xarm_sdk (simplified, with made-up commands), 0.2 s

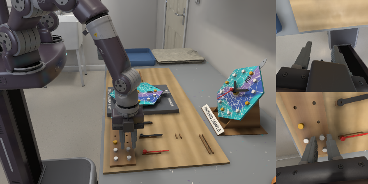R 411 -419 47, 0 0 -100, 100 -2 0, 25. L 314 251 130, 0 0 -100, -29 -96 0, 51. Base. Camera 379 -992 530, 10 88 -46, 99 -11 0
right.set_servo_cartesian([411.4, -418.7, 47.0, 179.9, 0.0, 89.0])
right.set_gripper_position(226)
left.set_servo_cartesian([314.4, 250.9, 130.0, -179.8, 0.2, -16.9])
left.set_gripper_position(457)
base.move(0.0, 0.0, 0.0)

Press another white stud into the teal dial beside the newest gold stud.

right.set_servo_cartesian([411.3, -418.1, 41.5, 179.9, 0.0, 89.0])
left.set_servo_cartesian([314.5, 250.7, 130.0, -179.9, 0.2, -16.9])
base.move(0.2, -0.2, 0.0)
